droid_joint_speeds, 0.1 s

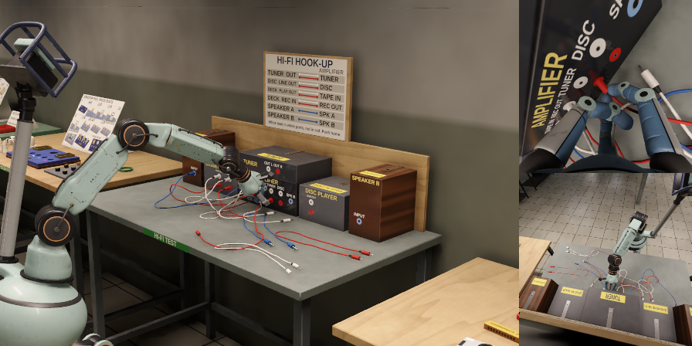R joints 22 25 77 43 28 128, 714 -198 44, 71 0 -71, -71 0 -71, 18, tips 0 28 102, 8 8 144, -9 7 144. Torso joints 44. Base. Camera -935 -1950 745, 66 71 -24, 73 -68 0

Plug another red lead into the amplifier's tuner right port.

[0.03, -0.09, 0.22, 0.21, -0.08, -0.25, 0.98, 0.000, 0.000, 0.000, 0.000, 0.000, 0.000, 0.000, 0.000, 0.000, 0.000, 0.000, 0.000, 0.00]
